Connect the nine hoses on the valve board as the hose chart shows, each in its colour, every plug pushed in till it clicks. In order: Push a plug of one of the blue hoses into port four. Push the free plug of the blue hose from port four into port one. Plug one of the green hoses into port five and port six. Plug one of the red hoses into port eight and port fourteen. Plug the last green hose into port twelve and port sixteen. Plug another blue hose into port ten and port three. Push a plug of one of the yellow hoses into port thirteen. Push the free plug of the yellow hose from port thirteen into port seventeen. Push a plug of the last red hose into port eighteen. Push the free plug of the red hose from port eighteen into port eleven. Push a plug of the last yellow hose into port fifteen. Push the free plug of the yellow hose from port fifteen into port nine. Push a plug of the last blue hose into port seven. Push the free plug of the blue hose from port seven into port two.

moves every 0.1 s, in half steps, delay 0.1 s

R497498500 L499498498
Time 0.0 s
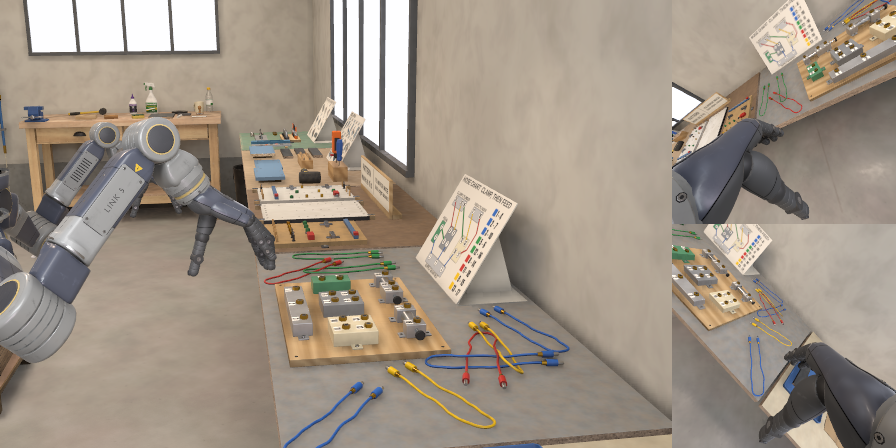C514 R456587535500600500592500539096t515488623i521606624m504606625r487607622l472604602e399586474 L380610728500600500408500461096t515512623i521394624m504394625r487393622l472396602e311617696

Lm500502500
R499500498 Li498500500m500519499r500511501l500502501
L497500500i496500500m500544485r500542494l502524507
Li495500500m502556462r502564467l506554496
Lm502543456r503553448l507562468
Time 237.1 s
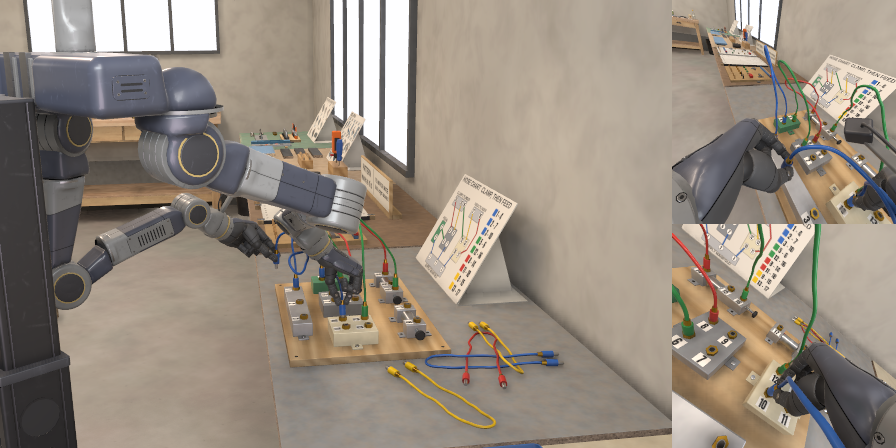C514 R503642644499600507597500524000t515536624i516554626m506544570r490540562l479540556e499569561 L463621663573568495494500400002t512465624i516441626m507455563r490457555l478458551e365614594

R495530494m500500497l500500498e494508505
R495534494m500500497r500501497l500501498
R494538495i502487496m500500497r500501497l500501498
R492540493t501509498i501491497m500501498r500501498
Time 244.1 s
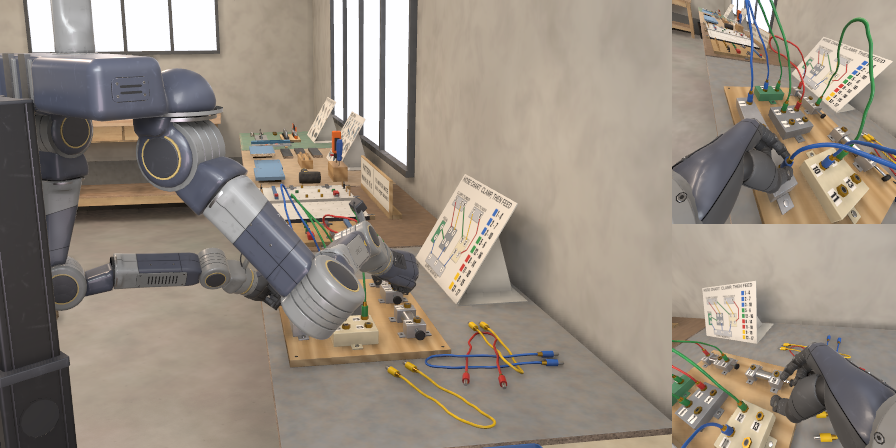C514 R526622617482568571597500525014t515526625i515567625m507544575r491540566l478539559e494588497 L479647647579560492493496400001t512464624i517442625m507455563r489457556l478458551e364615595

hold
hold
hold
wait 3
L497516500499498506500t506468485i505531484r500500499
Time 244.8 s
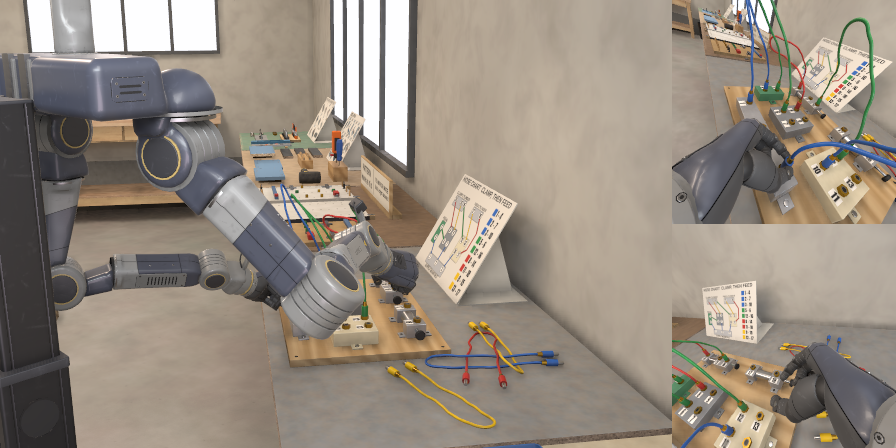C514 R526622617482568571597500525014t515526625i515567625m507544575r491540566l478539559e494588497 L479647647579560492493496400001t512464624i517442625m507455563r489457556l478458551e364615595

L500506500499498513500t503484495i502516494
L502498499501500522500t500501500i501500500r500500501
L503496500502500530500t500502500i500498500r500500501
L504492499502500536500t500503500i499497500
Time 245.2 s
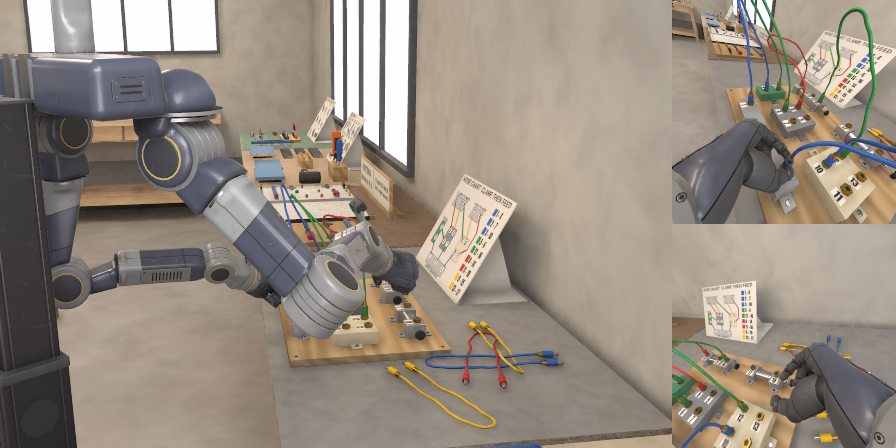C514 R526622617482568571597500525014t515526625i515567625m507544575r491540566l478539559e494588497 L479647648572569493494496400003t513466624i518440626m507455563r490457556l478458551e366615598

L506484498504500542500t500502500i499497500
L507478500505500548500
L506476498505500554500i500500499
L506478498505500554500i500501500e589464574
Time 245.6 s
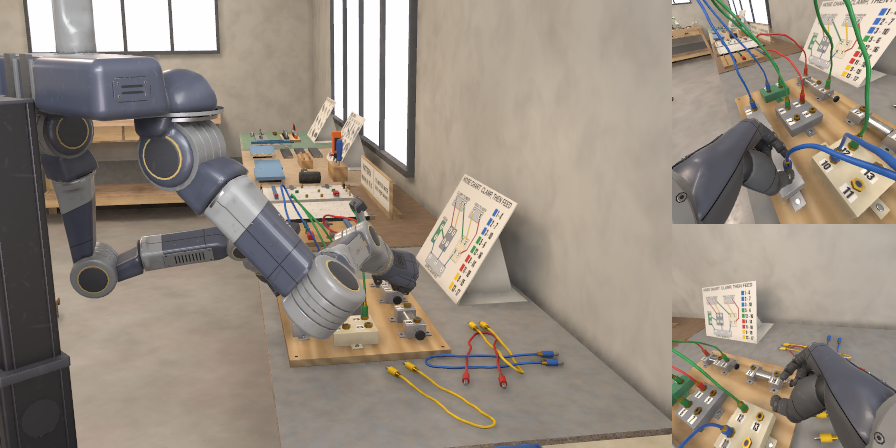C514 R526622617482568571597500525014t515526625i515567625m507544575r491540566l478539559e494588497 L480645648550587495495497400007t512468624i517438626m507455563r490457557l478458551e376614611

L507488500505500554500t501501500m500501503r500501502l500501501
L506494501505500551500t503495500i499502500m499502512r500503509l501503509
L503496498502500533500i499505500
Li499505500l501501507
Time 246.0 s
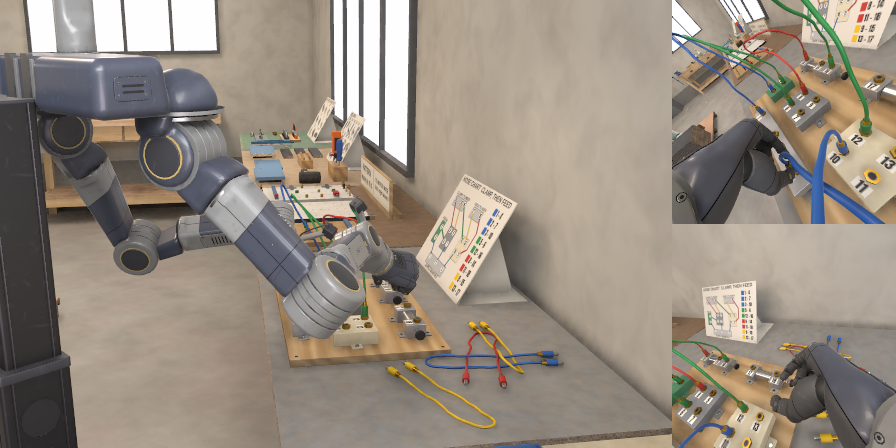C514 R526622617482568571597500525014t515526625i515567625m507544575r491540566l478539559e494588497 L481642648509600499496500400004t514467624i517439626m506457570r490460562l478461555e395605623

Lt501496500i500505500m500499502
Lt500496500i500504500
Lt500498499i500504499
Lt500494498i501508497m500500499r500499499l500500499
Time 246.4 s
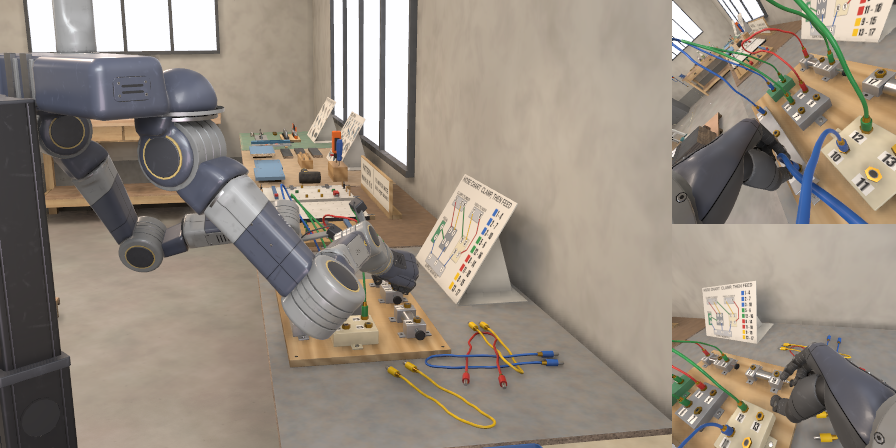C514 R526622617482568571597500525014t515526625i515567625m507544575r491540566l478539559e494588497 L481642647507600499496500400000t515464625i516443626m506456574r490460566l479461560e398604624

Lt501489496i502512495m500500497r500500497l501500497
Lt501488495i502512495
L494506499t501487496i502513496m500500497r500500497
L494512499m500500497r500500497l501500497
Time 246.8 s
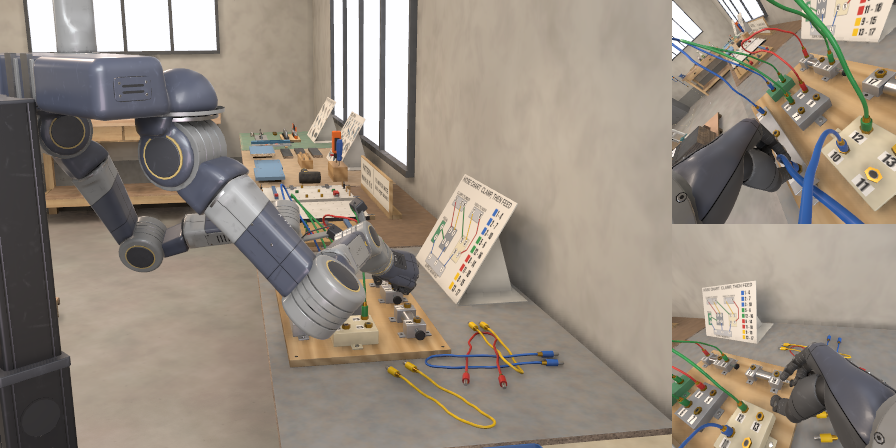C514 R526622617482568571597500525014t515526625i515567625m507544575r491540566l478539559e494588497 L481642648507600499496499400000t515463624i516445625m506456571r490460563l479461557e398604624

L493518498m500500497
L492526496m500500497r500500497
L492532496m500500497r500499497l500500498
L492536496
